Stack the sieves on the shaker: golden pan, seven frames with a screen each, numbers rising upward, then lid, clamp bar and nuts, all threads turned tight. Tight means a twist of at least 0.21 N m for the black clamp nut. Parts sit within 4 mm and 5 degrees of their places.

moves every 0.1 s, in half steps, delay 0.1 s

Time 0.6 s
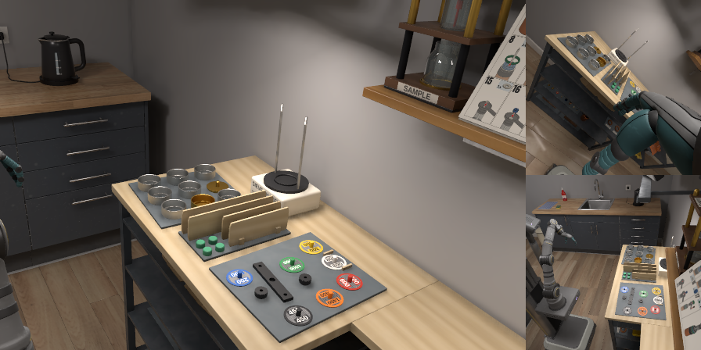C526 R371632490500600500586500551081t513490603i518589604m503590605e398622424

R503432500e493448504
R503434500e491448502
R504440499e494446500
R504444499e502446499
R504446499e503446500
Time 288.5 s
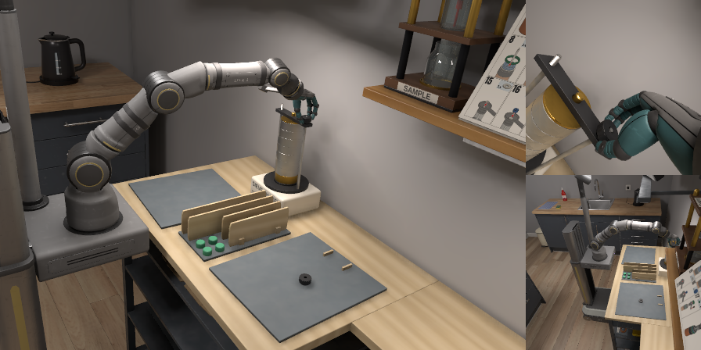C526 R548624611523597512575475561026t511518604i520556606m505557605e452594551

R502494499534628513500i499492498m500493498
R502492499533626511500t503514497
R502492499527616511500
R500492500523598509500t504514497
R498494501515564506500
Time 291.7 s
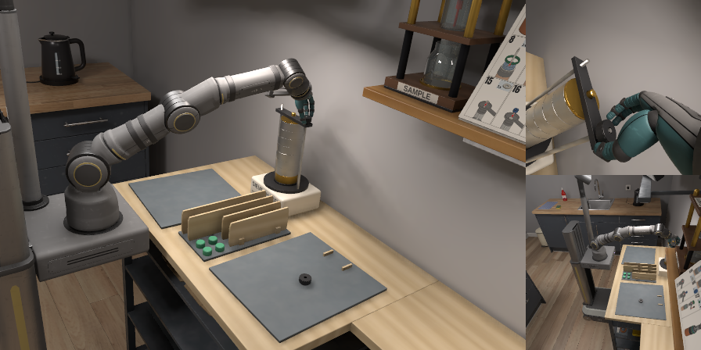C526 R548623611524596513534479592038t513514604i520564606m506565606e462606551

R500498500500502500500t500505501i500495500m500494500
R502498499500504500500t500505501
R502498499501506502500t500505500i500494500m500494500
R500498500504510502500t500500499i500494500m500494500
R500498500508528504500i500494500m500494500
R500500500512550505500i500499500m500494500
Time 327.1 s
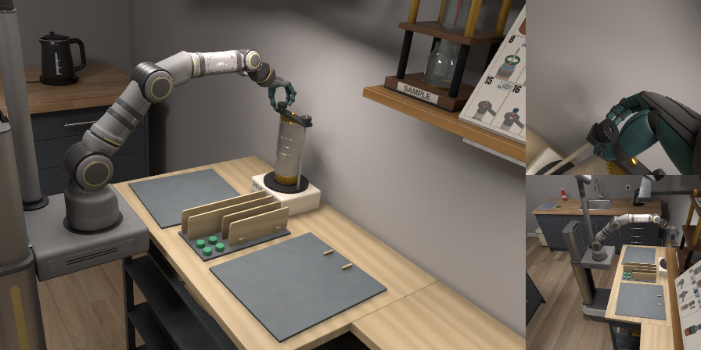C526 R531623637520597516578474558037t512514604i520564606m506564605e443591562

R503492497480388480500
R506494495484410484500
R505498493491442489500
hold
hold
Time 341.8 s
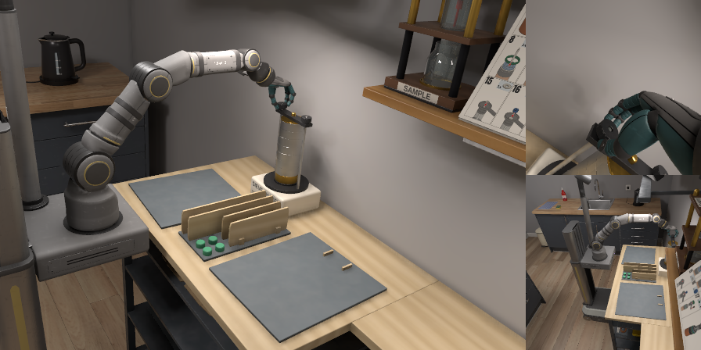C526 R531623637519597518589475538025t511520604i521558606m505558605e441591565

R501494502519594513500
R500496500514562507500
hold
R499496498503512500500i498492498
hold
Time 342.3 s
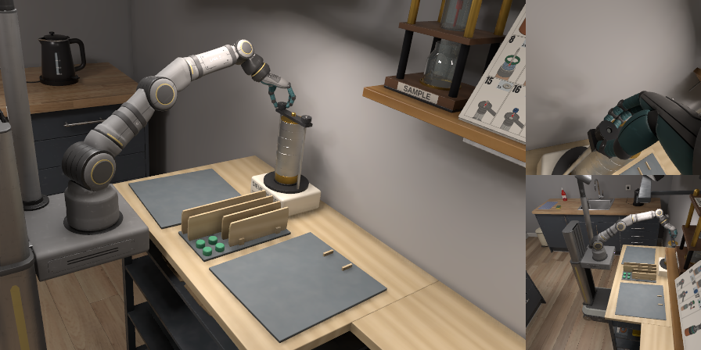C526 R531623637521596518596483478025t511518605i521556606m505556605e443604577

Rt505516496
hold
hold
R499498498500498500500t502508499i499495499m500498500
R500498500499494498500t499500500i500499500m500499500
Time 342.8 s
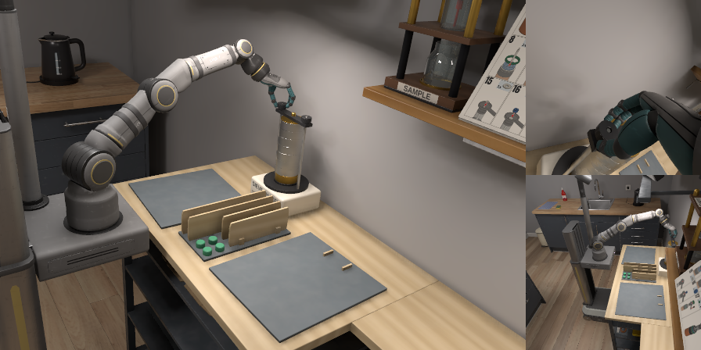C526 R531623637521596518596483476025t511519605i521556606m505557605e443605578

R500498500495478497500t500499500i500501500m500501500
R500498500491458492500t500498500i500501500m500502500
R499498498484424487500t500498500i500502500m500502500
R500500497477396482500t500497500i500503500m500502500
R500502497473378478500t500496500i500507500m500506500
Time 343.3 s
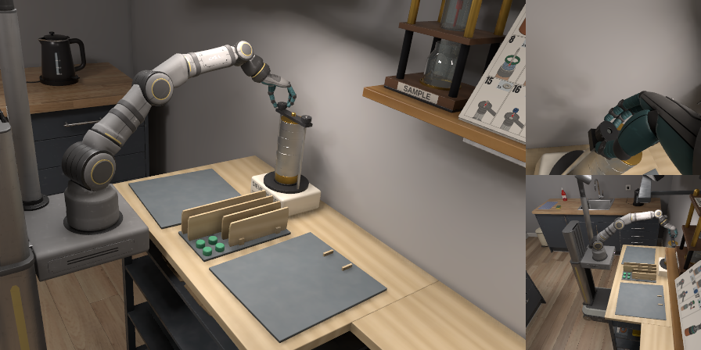C526 R531623638521596517598479498030t511516605i521558606m505559605e440597573

R500500500472370476500t501498500i499506499m500504500
R500498500472368476500t501500500
R502494499475370477500
R503492497479386478500t501501500i499500500
R505492496486408483500i500499500m500501500
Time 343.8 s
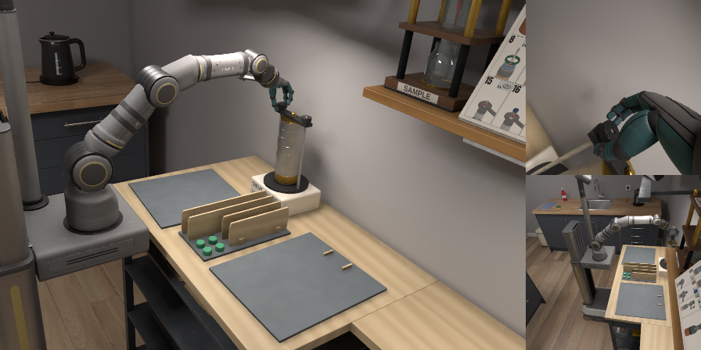C526 R530623638520597515557476578038t512514605i520565605m505564605e449594558

R503496495491442489500
hold
hold
hold
hold
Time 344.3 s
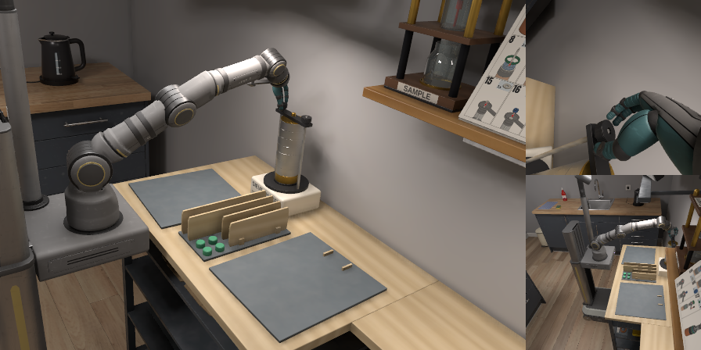C526 R531622637522596518518478596037t512514605i520564605m505564605e458605560

hold
R502500499501502502500t500506500i500495500m500495500
R502500499501504502500
R502500499501506502500t500506500i500495500m500495500
R500500500503510503500t500500499i500495500m500495500
R500500500507528505500i500497500m500495500
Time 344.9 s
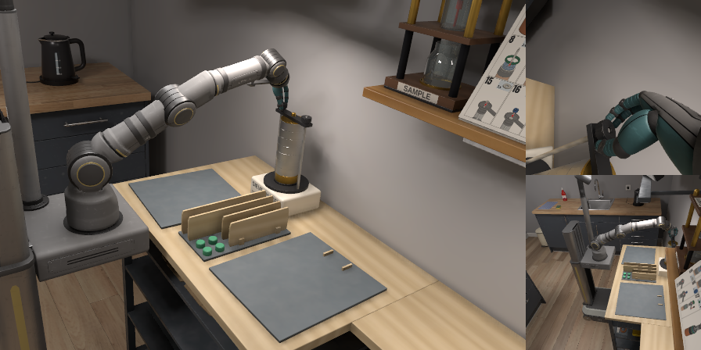C526 R531622637521596518520478595029t513518605i520559605m505559605e458605560

R500500500511550509500i500501500m500495500
R499500498517578514500t501507499i500499499m500499499
R499500498521600519500t502514498i499495499m500498498
R500500497525614521500t503517497i499493499m500495498
R500498497528620521500m500494498
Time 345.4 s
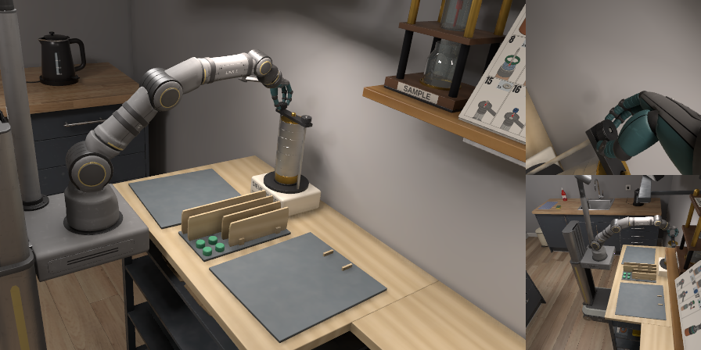C526 R531623637520597517563474573027t511519604i520558605m505558605e449594558

R502496499527622519500t504514497i499493498m500493497
R502496499527622519500t504513497
R501494502524612516500i499492498
R501494502520596512500
R498496501514564507500
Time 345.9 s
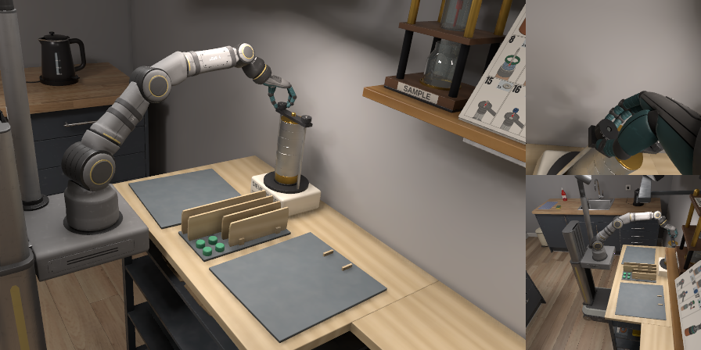C526 R531623637519596518598481498026t512519604i520557605m505557604e440596572

Rm500496499
hold
hold
Rt503513498i499495499m500496500
Rt504514497i499494498m500496499
Rt502507499i499497499m500498499
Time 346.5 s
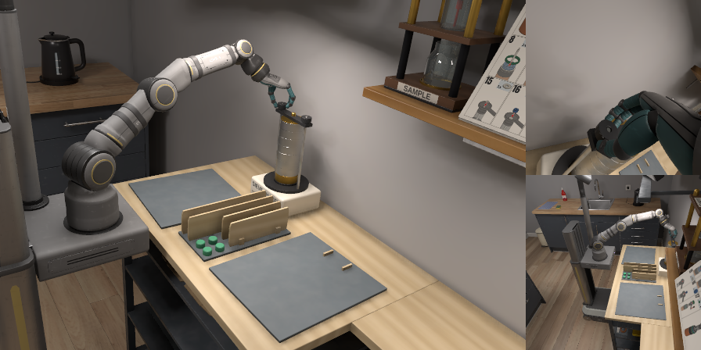C526 R531623637521596518596483476026t512519604i520557606m505557605e442604578

R500496500500498500500t500499500i500499500m500499499
R500496500497486497500i500501500m500501500
R500498500493468495500t500498500i500501500m500501500
R500500500487440490500t500498500i500502500m500502500
R500500497480410486500t500497500i500503500m500503500e488428427
R500502497476386481500i500503500m500504500
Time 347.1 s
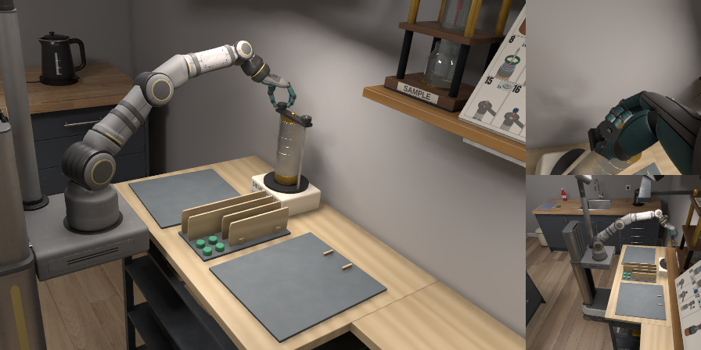C526 R531623637521596518598480492031t511516605i520560606m505559605e440599575

R499500498473374478500t501498500i500504500
R500498500474368475500t501500500
R501496502472368474500t501500500m500501500
R504492499477378475500
R505492496482396481500
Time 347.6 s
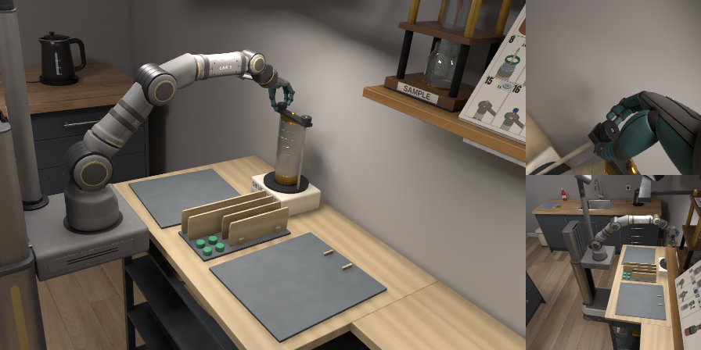C526 R530623638520597516564475572037t512514605i520564606m505563605e447593559

R505496493490426488500
R502500493495458494500
hold
hold
hold
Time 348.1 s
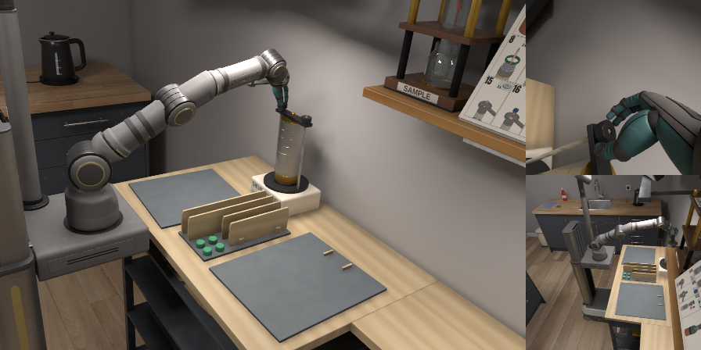C526 R531622638521596518519478596037t512514605i520564606m505563605e458605559

R502500499
hold
hold
Rt500503500i500496500m500498501
R502498499500504500500t500506500i500494500m500496501
R502498499501506502500i500494500m500495500
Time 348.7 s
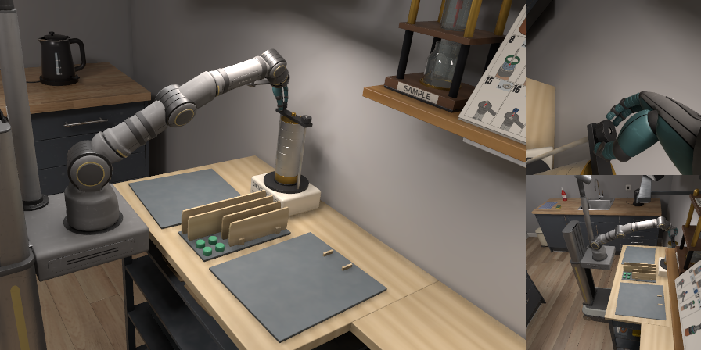C526 R531623637521596518518478596036t512514605i520563606m505563605e458605560

R502498499503510503500t500502500i500494500m500494500
R500498500505528506500t500499500i500494500m500494500
R500498500511550509500t500501500i500498500m500499500
R499500498516578513500t501508499i499497499m500499499
R500502497523600518500t502515497i499496498m500497498
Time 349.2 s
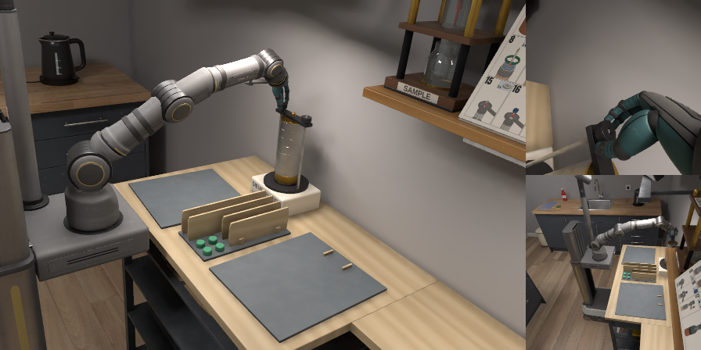C526 R531622638521596517532477592029t512515605i521556606m505557606e455600557

R500500497525614521500t502513497m500496498
R502498496528620521500i499495499m500495498
R502496499528622521500t503512498i499493499m500493498
R502494499527622519500t503513498i498491498
R503494500524612516500
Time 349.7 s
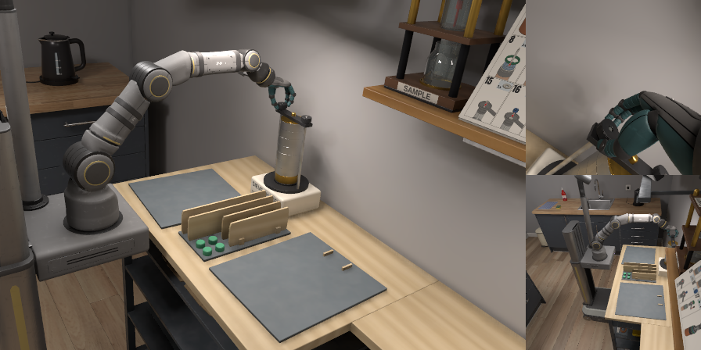C526 R531623637519597517589475538026t512520604i521558606m505558605e441591565

R502494499519594513500t503513497
R500496500514562507500i499493498
hold
hold
hold
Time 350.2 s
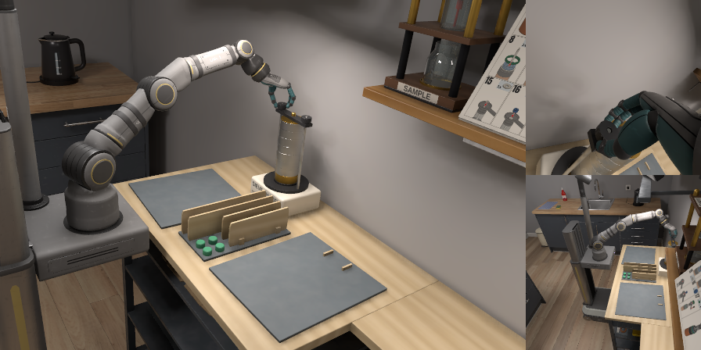C526 R531623637521596518596483478026t511518605i520556606m505556605e443604578

Rt503511498i499496499m500497499
hold
Rt502505499i500498499m500498499
R499498498500498500500t499500500i500499500m500499500
R500498497499488498500t500499500i500501500m500501500
R499498498493470495500t500499500i500501500m500501500
R500498497487442490500t500498500i500502500m500502500
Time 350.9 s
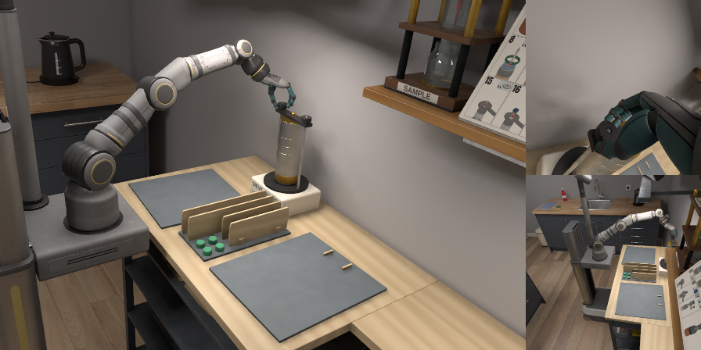C526 R531623637521596518596482480029t511517605i521558606m505558605e442603577

R502500499480410486500t500497500i500503500m500502500
R500502497476386481500t501496500i500506500m500505500
R499502498473372478500t501498500
R500498500474368475500t501500500
R501494502472366474500
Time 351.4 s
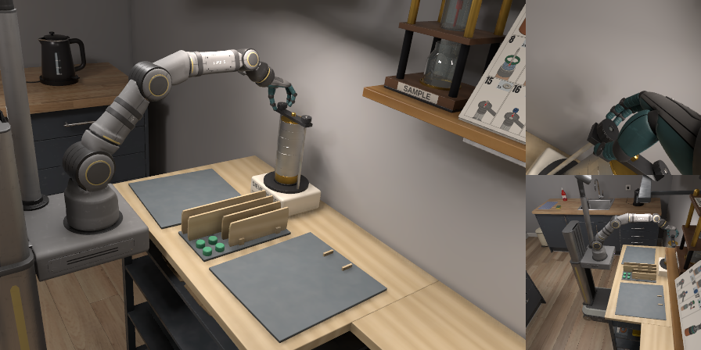C526 R531624637519597516583475549038t512513605i521564606m505563605e441591565

R503492500477378475500
R503492497482396481500i499500500
R503496495488426486500
R503500495495458494500
hold
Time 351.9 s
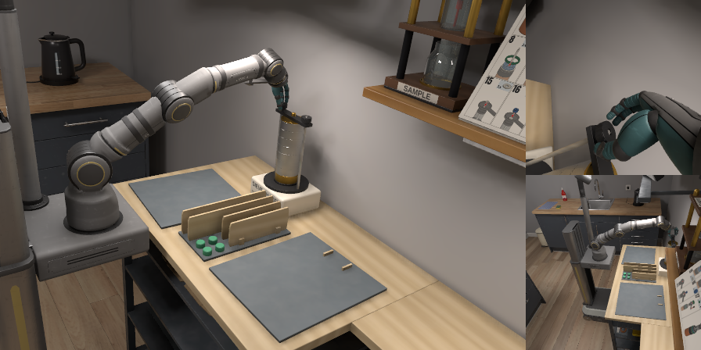C526 R531622638521596517523478595038t512514605i520564606m505564605e456602559

R500500497500494500500
hold
hold
R500498500500502500500t500503500i500496500m500497500
R500498500501504502500t500506500i500494500m500495500
R499498498501506502500i500494500m500495500
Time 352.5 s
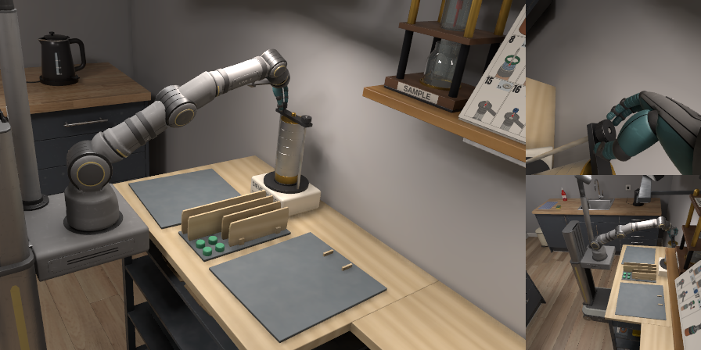C526 R531623637521596518518478596036t512515605i520564606m505564605e458605560

R500500497503512503500t500501500i500494500m500495500
R502498499505528506500i500494500m500495500
R502498499511550509500t501502500i500498500m500499500
R500500500516578513500t501508499i500497499m500499499
R499502498520600517500t502514497i499495498m500497498
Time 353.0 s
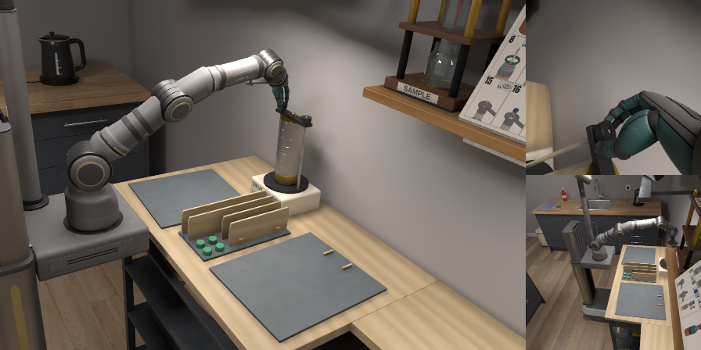C526 R531623638520596517532477592028t512516605i520557606m505557606e455600558

R499500498525614521500t503517496i499493498m500494498
R500498497528620521500
R502496499530622520500t504513497i499491498
R502494499528622518500
R501494502524612516500
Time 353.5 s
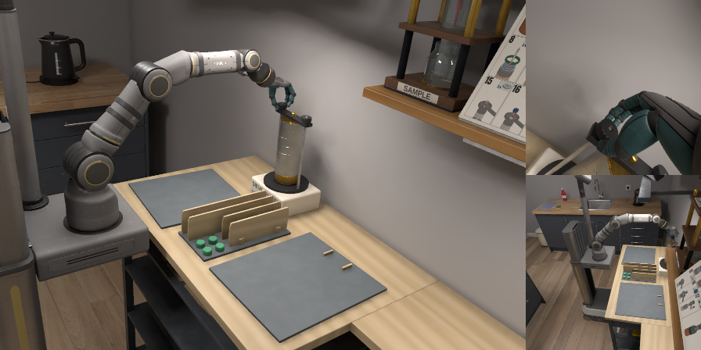C526 R531623637519597517589476538026t511520604i520558606m506558605e441591565

R501494502519594513500
R498496501512562508500
Rt505515497i499493498m499496499
R497496500503512500500
hold
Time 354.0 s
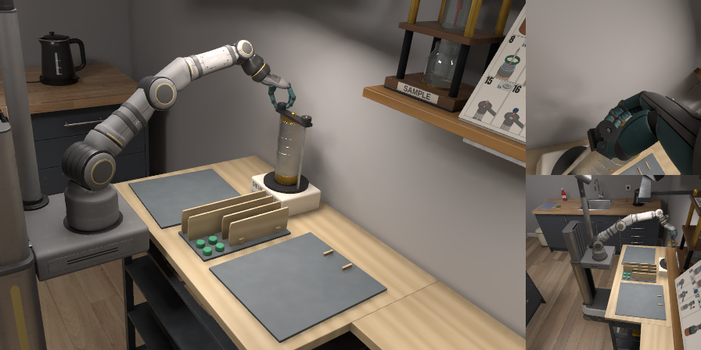C526 R531623637521596518596483478025t510518604i520556606m505556605e443604578

hold
hold
R498496501500498500500t503508499i499496499m500498499
R500496500499494498500t500499500i500499500m500499500
R500496500496478495500i500501500m500501500
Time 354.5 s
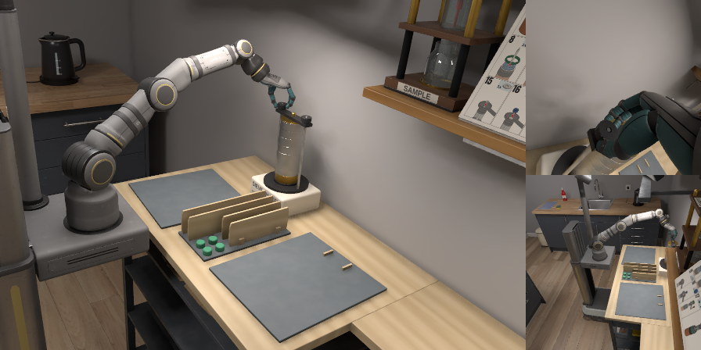C526 R531623637521596517596483477026t511518605i520557606m505557605e443604578

R500498500491458492500t500499500i500502500m500502500
R500500500484424487500t500499500i500502500m500503500
R499502498479396484500t500498500i500503500m500503500
R500502497475378479500t501496500i500506500m500505500
R499500498472370476500i500505499
